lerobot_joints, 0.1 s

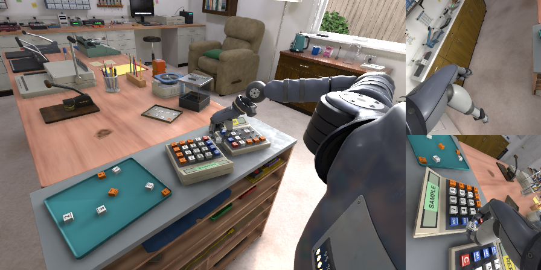R joints 93 124 -108 113 96 -41 -21, 297 -561 75, 0 0 -100, 100 6 0, 7, tips 15 31 124, 15 62 125, 7 45 63, -10 42 56, -22 42 51. L joints 87 52 -61 120 68 -98 61, 503 197 294, 0 0 -100, -100 0 0, 96, tips 15 12 123, 21 -106 124, 4 -106 125, -13 -107 122, -28 -104 102. Torso joints 619. Base. Camera 255 123 534, 13 -83 -55, -98 -19 6
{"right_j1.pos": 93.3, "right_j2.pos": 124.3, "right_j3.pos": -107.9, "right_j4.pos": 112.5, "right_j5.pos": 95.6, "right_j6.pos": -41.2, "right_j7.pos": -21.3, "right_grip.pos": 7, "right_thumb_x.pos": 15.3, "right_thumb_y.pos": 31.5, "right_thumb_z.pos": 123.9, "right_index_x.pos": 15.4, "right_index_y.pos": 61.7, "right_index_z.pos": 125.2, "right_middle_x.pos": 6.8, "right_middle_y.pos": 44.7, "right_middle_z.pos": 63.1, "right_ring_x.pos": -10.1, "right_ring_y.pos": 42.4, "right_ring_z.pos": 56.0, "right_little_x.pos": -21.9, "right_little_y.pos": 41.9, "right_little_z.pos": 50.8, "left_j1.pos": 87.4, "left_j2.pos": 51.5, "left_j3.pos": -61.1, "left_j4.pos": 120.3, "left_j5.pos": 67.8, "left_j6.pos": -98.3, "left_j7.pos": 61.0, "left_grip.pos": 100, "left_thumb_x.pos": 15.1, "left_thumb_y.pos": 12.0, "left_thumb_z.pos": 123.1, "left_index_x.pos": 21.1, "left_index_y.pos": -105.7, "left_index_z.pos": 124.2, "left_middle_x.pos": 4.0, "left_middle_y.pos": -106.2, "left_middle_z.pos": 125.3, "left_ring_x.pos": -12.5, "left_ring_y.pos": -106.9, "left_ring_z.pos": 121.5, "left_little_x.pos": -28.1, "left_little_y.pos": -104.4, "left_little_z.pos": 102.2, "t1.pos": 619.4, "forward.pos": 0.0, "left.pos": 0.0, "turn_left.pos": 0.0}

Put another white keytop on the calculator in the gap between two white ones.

{"right_j1.pos": 90.5, "right_j2.pos": 126.4, "right_j3.pos": -106.7, "right_j4.pos": 113.1, "right_j5.pos": 89.0, "right_j6.pos": -38.6, "right_j7.pos": -10.0, "right_grip.pos": 0, "right_thumb_x.pos": 15.9, "right_thumb_y.pos": 44.3, "right_thumb_z.pos": 120.3, "right_index_x.pos": 17.2, "right_index_y.pos": 49.5, "right_index_z.pos": 121.5, "right_middle_x.pos": 6.8, "right_middle_y.pos": 44.2, "right_middle_z.pos": 63.3, "right_ring_x.pos": -10.2, "right_ring_y.pos": 42.6, "right_ring_z.pos": 55.8, "right_little_x.pos": -21.4, "right_little_y.pos": 41.4, "right_little_z.pos": 51.1, "left_j1.pos": 87.4, "left_j2.pos": 51.5, "left_j3.pos": -61.1, "left_j4.pos": 120.3, "left_j5.pos": 67.8, "left_j6.pos": -98.3, "left_j7.pos": 61.0, "left_grip.pos": 100, "left_thumb_x.pos": 15.1, "left_thumb_y.pos": 12.0, "left_thumb_z.pos": 123.1, "left_index_x.pos": 21.1, "left_index_y.pos": -105.7, "left_index_z.pos": 124.2, "left_middle_x.pos": 4.0, "left_middle_y.pos": -106.2, "left_middle_z.pos": 125.3, "left_ring_x.pos": -12.5, "left_ring_y.pos": -106.9, "left_ring_z.pos": 121.5, "left_little_x.pos": -28.1, "left_little_y.pos": -104.4, "left_little_z.pos": 102.2, "t1.pos": 619.3, "forward.pos": 0.1, "left.pos": 0.0, "turn_left.pos": 0.0}
